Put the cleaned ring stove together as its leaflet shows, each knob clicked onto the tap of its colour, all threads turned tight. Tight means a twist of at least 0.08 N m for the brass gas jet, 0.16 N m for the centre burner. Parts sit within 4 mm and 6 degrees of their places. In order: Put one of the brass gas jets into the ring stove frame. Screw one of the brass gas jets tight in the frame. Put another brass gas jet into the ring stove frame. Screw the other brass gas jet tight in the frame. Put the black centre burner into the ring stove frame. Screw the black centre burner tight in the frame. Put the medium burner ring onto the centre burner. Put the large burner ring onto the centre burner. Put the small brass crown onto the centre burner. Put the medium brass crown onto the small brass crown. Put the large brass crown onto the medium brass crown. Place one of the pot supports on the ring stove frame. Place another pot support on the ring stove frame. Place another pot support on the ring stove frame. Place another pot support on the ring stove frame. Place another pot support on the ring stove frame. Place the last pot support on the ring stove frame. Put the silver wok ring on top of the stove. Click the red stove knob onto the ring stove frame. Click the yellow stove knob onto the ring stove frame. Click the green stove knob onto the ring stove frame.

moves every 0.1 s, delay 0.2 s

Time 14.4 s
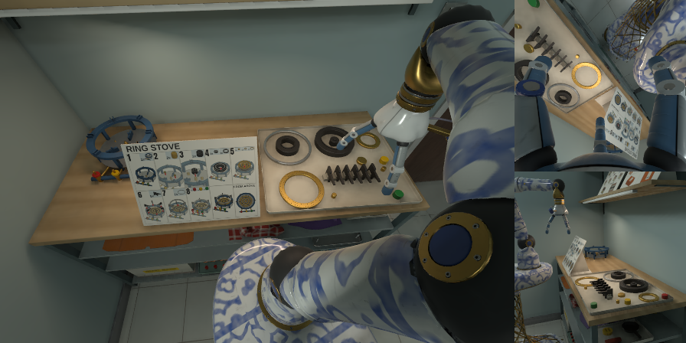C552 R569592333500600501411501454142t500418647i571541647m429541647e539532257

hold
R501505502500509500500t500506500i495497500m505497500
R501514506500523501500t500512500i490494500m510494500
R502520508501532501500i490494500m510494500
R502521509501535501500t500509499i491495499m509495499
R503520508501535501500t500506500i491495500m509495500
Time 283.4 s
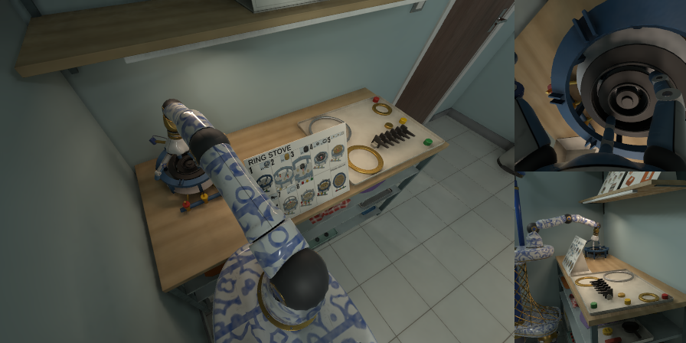C552 R420674393486596477550526583142t500391627i557557646m445557646e473594342

hold
R501499501t500502501i555491470m444491471
R501497501t500507506i518480497m481479497
Rt500512510i507479499m491478499
Rt500512510i504484498m493484498
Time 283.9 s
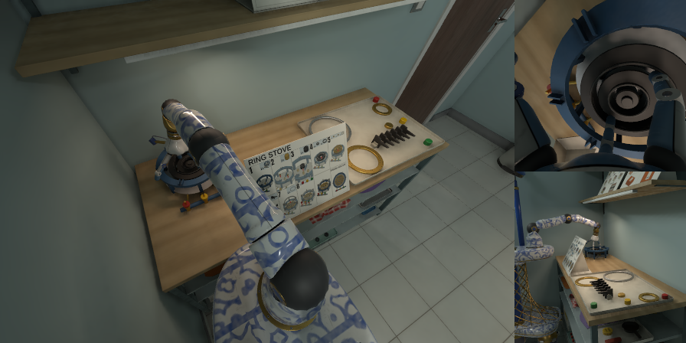C552 R421674393487597478550526583142t500392628i557554647m445555648e473593342

Rt500513510i500492498m498493498
R499500498t500514510m497495499
R500501500t500516508i500496499m498495499
Rt500518505i498497499m500496499
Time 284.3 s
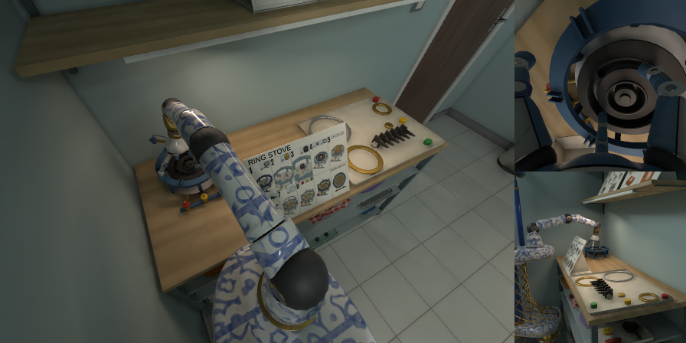C552 R421674394487597478550526583133t500407640i555534647m446536648e473593342

R502500502t500517501m501497499
R502500502t500514500
R503500503t500512500
R503500504t500502501i495497501m505497501
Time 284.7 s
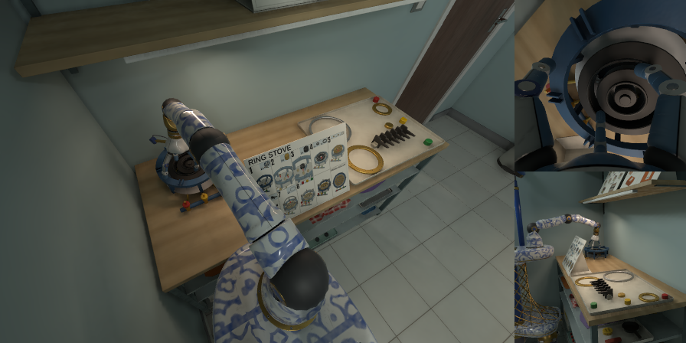C552 R421674394487597478550526583113t500429647i553531646m447531647e474594343

R503499505t500511502i482489500m518490500
R503499505t500502500i501500500m499500500
R502500504t500507500i497498500m503498500
R502500504t500499499i510506500m490506500
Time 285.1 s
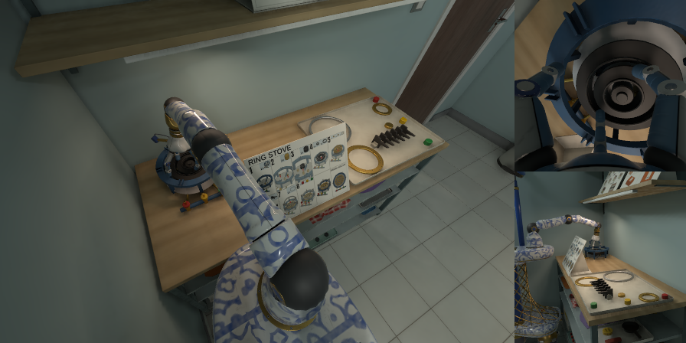C552 R422674396487597478550526583093t500439648i544525647m456525647e474596343

R502500503t500499499m494504499
R502499503
R502499502
R501499502
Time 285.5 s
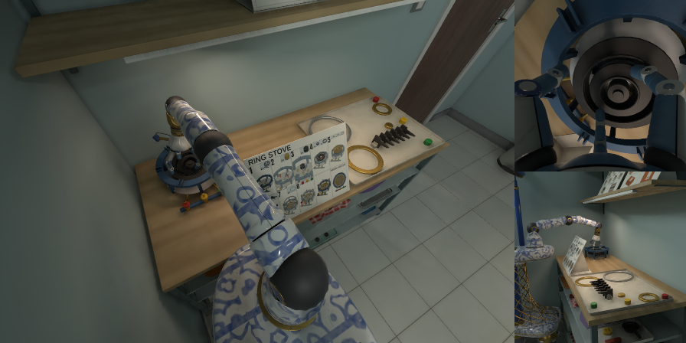C552 R423674397487597478550526583103t500440647i552530647m449530647e475598344

hold
R500499501
R501499500
R501499500
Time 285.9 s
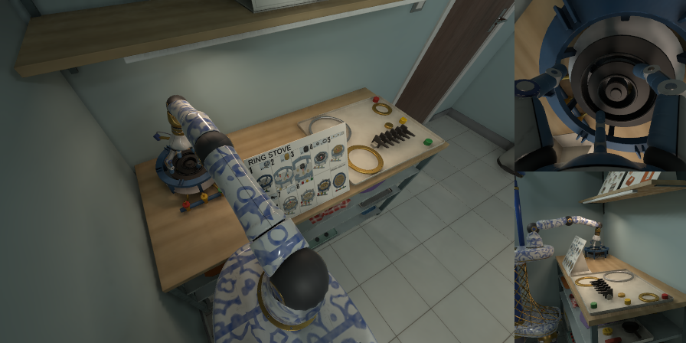C552 R423674398487597478550526583106t500439647i553530647m447531646e475599345

R501498500
hold
R500496501
R500494501
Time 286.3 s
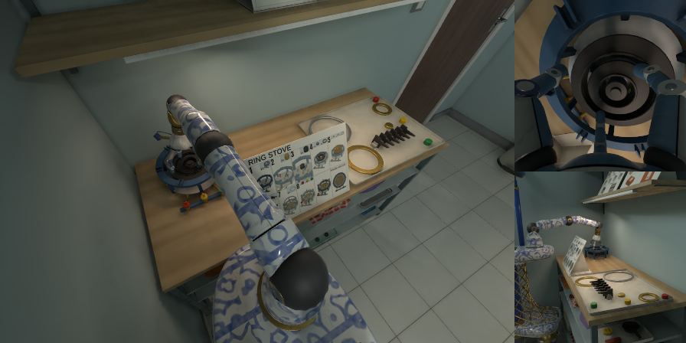C552 R424673398487597478550526583106t500439647i553530647m447531646e475598345

R500491500
R500487500
R500484499
R500484499
